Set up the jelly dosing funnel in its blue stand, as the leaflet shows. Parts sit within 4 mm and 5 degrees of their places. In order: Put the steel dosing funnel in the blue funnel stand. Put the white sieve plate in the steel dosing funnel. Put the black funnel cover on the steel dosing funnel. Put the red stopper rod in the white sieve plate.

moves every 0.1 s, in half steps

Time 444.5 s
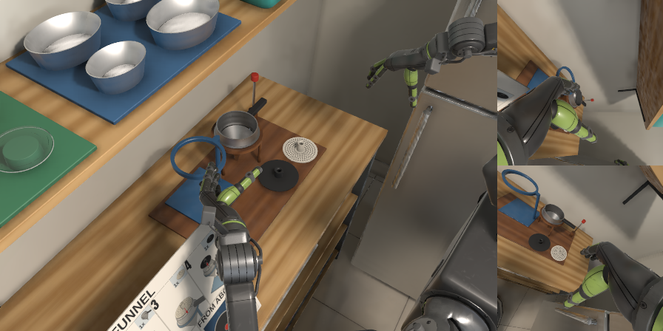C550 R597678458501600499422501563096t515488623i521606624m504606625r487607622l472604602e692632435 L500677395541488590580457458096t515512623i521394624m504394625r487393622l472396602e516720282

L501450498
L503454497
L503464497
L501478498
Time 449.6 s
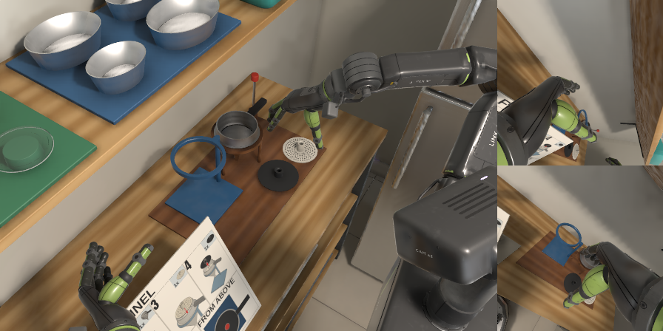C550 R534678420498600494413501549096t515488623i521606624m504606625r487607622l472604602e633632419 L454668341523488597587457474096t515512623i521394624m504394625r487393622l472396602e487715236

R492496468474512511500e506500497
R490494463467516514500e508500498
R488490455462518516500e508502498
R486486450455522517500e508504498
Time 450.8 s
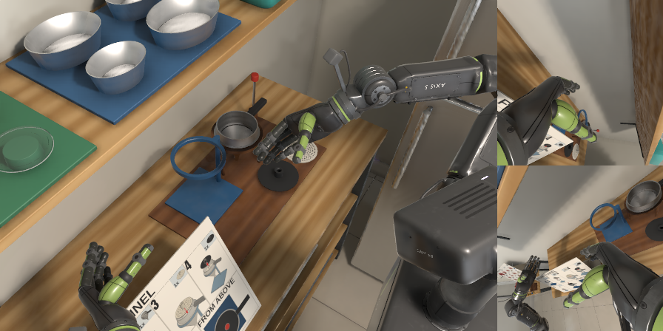C550 R521660389440523423448561559096t515488623i521606624m504606625r487607622l472604602e640634416 L454668341523488597587457474096t515512623i521394624m504394625r487393622l472396602e487715236

R489444492400544505500
R493448505394544502500
R495452518391544501500
R499456531385544500500
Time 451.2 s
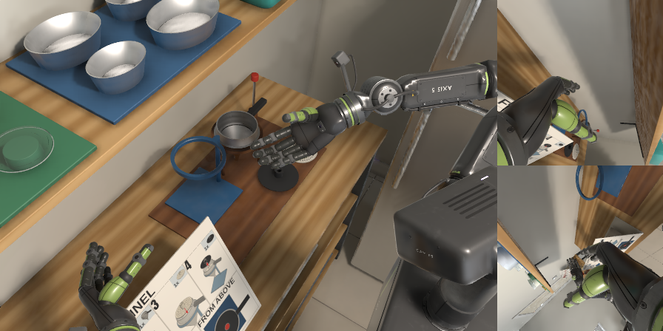C550 R518646391417470452460591512096t515488623i521606624m504606625r487607622l472604602e643636415 L454668341523488597587457474096t515512623i521394624m504394625r487393622l472396602e487715236

R506458548376546504500
R514458567376546511500
R526456579384544517500
R540454591395544523500
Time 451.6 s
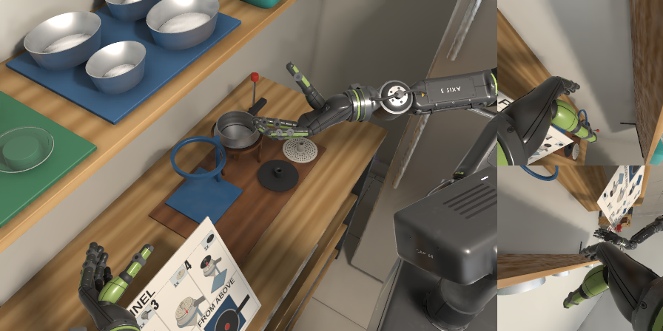C550 R520636408416452523447568449096t515488623i521606624m504606625r487607622l472604602e649640414 L454668341523488597587457474096t515512623i521394624m504394625r487393622l472396602e487715236

R551458595409544526500e533540497
R559470593416542525500e530548503
R561492585420538523500e528548503
R561510573420534518500e523546503
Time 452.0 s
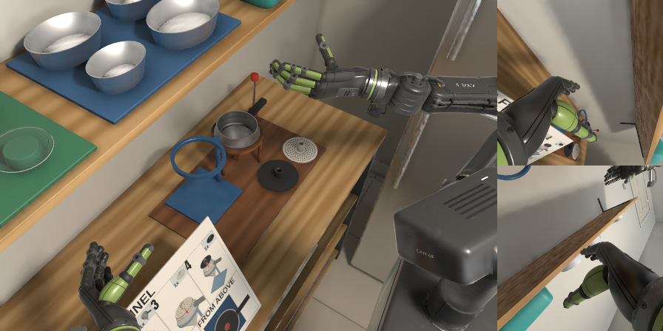C550 R533631430439472574421517441096t515488623i521606624m504606625r487607622l472604602e656649414 L454668341523488597587457474096t515512623i521394624m504394625r487393622l472396602e487715236

R559528559421530512500e519544503
R554542543424526507500e514544508
R549552524427522504500e510542507
R542558507429518501500e507538508
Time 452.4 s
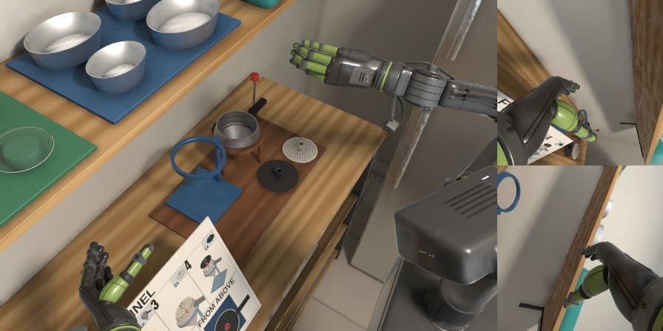C550 R545642441456518588411482459096t515488623i521606624m504606625r487607622l472604602e659659415 L454668341523488597587457474096t515512623i521394624m504394625r487393622l472396602e487715236

R536560492432512495500e504534509
R532558479438508494500e502534510
R529556468441504491500e497530510
R525552457446500487500e496526512
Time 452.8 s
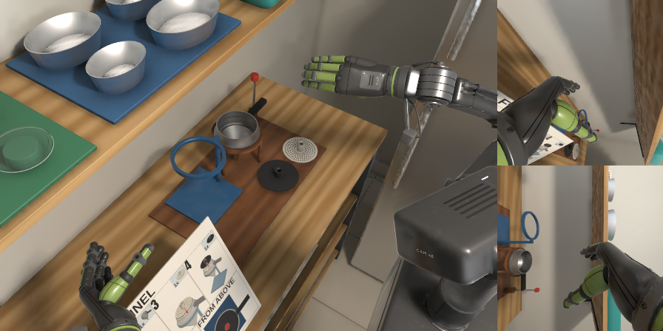C550 R553657436463559571407470477096t515488623i521606624m504606625r487607622l472604602e660667417 L454668341523488597587457474096t515512623i521394624m504394625r487393622l472396602e487715236

R525546454451498485500e496524512
R524540451457496486500e494524511
R523532449462494486500e494522511
R522528450466492487500e493518510
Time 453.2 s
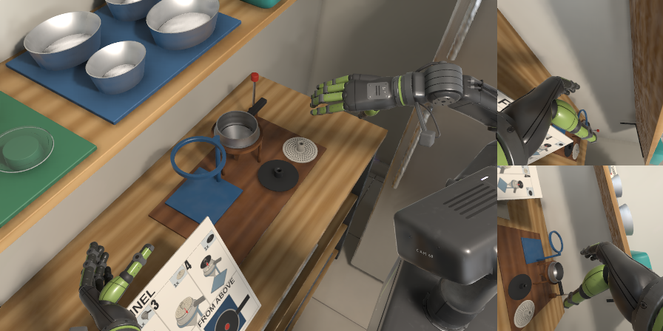C550 R558668425469583547405473484096t515488623i521606624m504606625r487607622l472604602e659672419 L454668341523488597587457474096t515512623i521394624m504394625r487393622l472396602e487715236

R521522457471492487500e495516509
R519516460475492487500e494508508
R518512466481492490500e494510506
R515510472484494492500e495508504
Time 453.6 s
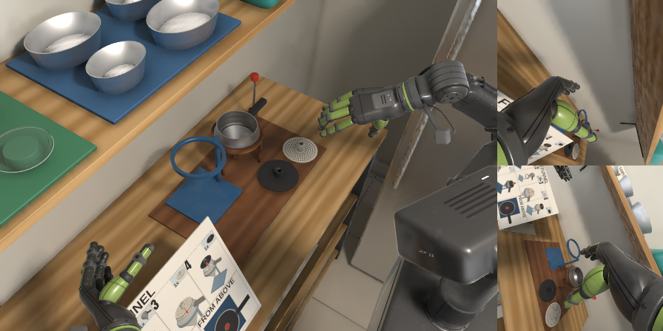C550 R563672416475592528404479482096t515488623i521606624m504606625r487607622l472604602e658675420 L454668341523488597587457474096t515512623i521394624m504394625r487393622l472396602e487715236

R511506479489496492500e497504505
R508502486494498494500e497504505
R504500493496498498500
hold
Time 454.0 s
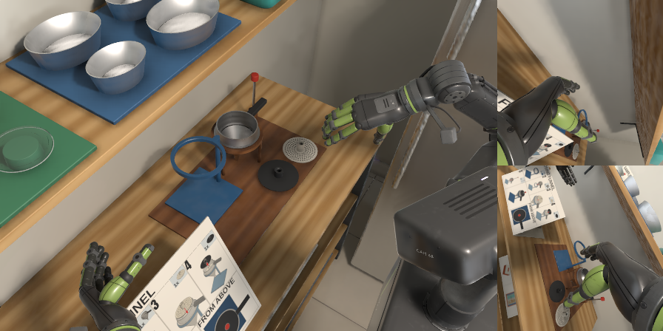C550 R565674413478595522403482481096t515488623i521606624m504606625r487607622l472604602e658675421 L454668341523488597587457474096t515512623i521394624m504394625r487393622l472396602e487715236

R501498498
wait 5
R499496497
hold
R501498498
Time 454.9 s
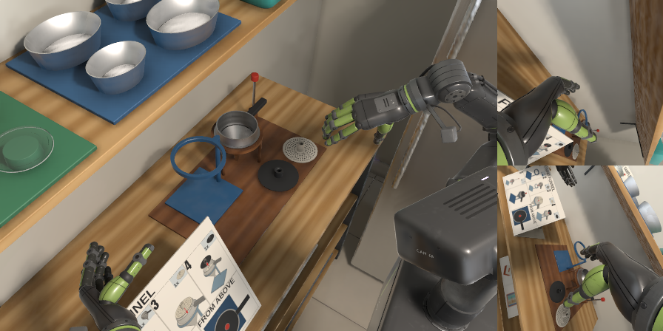C550 R565673412478595522404482481096t515488623i521606624m504606625r487607622l472604602e657675421 L454668341523488597587457474096t515512623i521394624m504394625r487393622l472396602e487715236

hold
Rt500503501i500497501m500496500r500497500l500498501
R492506511502498501500t500512501i500488501m500488500r500488500l500491505
R480516528504496502500m500488500r500488500
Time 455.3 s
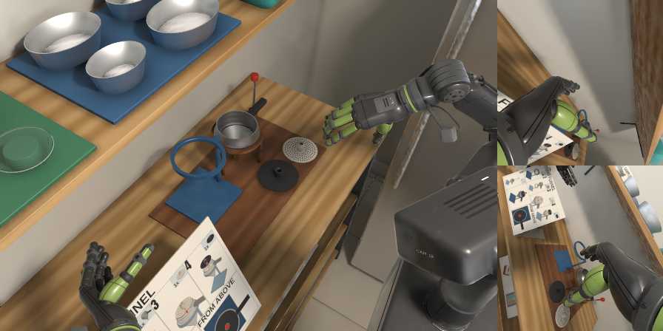C550 R564674413477595522404482480094t515492624i521601626m504601625r488602622l472601604e658675421 L454668341523488597587457474096t515512623i521394624m504394625r487393622l472396602e487715236

R468528547504492502500t500512500i500489500m500488500r500488500l501493503
R458536561505488503500t500511500i500489500m500488500r500488500l501489503
R452540569507488504500t500513500i500488500m500488500r500488500l500488502
R450544573507488504500t500513500i500489500m500488500r500488500l499488501
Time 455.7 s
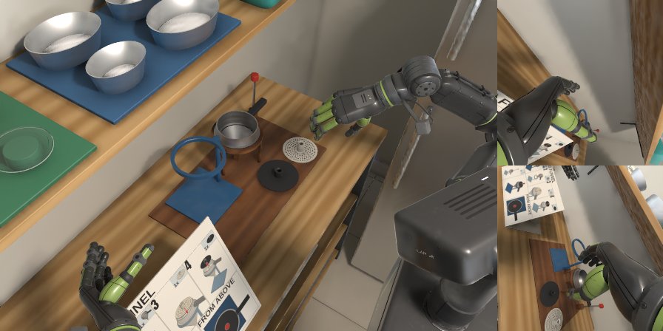C550 R555682426474594524406481472062t515508624i521585626m504585625r488585622l473586610e656675422 L454668341523488597587457474096t515512623i521394624m504394625r487393622l472396602e487715236

R450544573507488504500t500511500i500489500m500488500r500488500
R451542571507488504500t500510500i500490500m500490500r500490500l500492499
R451542571508486502500t500502500i500494500m500495500r500495500l500497499
R451542574508486502500t500503500i500497500m500497500r500497500l500497500
